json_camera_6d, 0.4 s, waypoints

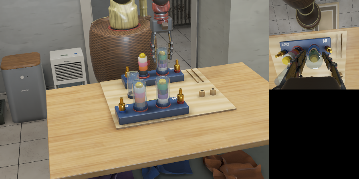R 125 -152 1762, 5 90 43, 98 -12 13, 61. Base. Camera 769, -6 -90 -44
{"arm": {"position": [0.125, -0.152, 1.762], "rotation": [-0.171, -0.415, 0.894, 0.984, -0.121, 0.132], "gripper": 0.061}, "base": [0.000, 0.000, 0.000]}

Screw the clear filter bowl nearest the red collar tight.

{"arm": {"position": [0.126, -0.153, 1.762], "rotation": [-0.167, -0.416, 0.894, 0.985, -0.118, 0.129], "gripper": 0.051}, "base": [0.000, 0.000, 0.000]}
